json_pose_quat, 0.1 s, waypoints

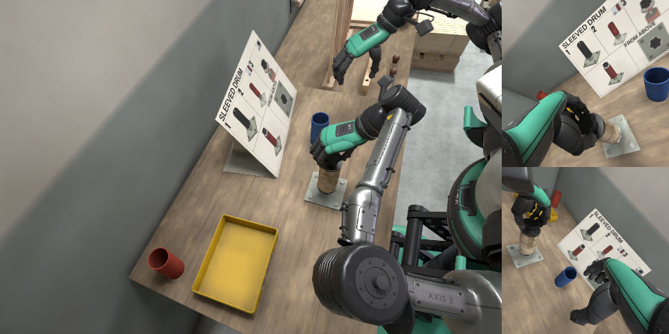R 436 -259 246, -1 1 -100, 87 49 0, 71, tips 15 4 125, 21 90 126, 4 90 125, -12 91 122, -28 93 108. L 433 -17 189, 0 0 -100, -98 -19 0, 36, tips 15 -20 124, 21 -72 125, 4 -71 125, -12 -64 122, -27 -67 109. Base. Camera 382 411 775, 33 -46 -82, -90 -40 -14
{"right": {"position": [0.436, -0.259, 0.246], "rotation": [0.005, -0.504, -0.863, -0.003], "gripper": 0.071, "thumb": [0.015, 0.004, 0.125], "index": [0.021, 0.090, 0.126], "middle": [0.004, 0.090, 0.125], "ring": [-0.012, 0.091, 0.122], "little": [-0.028, 0.093, 0.108]}, "left": {"position": [0.433, -0.017, 0.189], "rotation": [0.001, -0.772, 0.636, 0.000], "gripper": 0.036, "thumb": [0.015, -0.020, 0.124], "index": [0.021, -0.072, 0.125], "middle": [0.004, -0.071, 0.125], "ring": [-0.012, -0.064, 0.122], "little": [-0.027, -0.067, 0.109]}, "base": [0.000, 0.000, 0.000]}

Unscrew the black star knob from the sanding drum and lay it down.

{"right": {"rotation": [0.005, -0.505, -0.863, -0.001], "little": [-0.028, 0.094, 0.108]}, "left": {"position": [0.433, -0.017, 0.197], "rotation": [0.000, -0.778, 0.628, 0.001], "gripper": 0.021, "thumb": [0.017, -0.048, 0.116], "index": [0.020, -0.052, 0.120], "middle": [0.004, -0.062, 0.122], "ring": [-0.012, -0.065, 0.122], "little": [-0.027, -0.066, 0.109]}, "base": [0.000, 0.000, 0.001]}
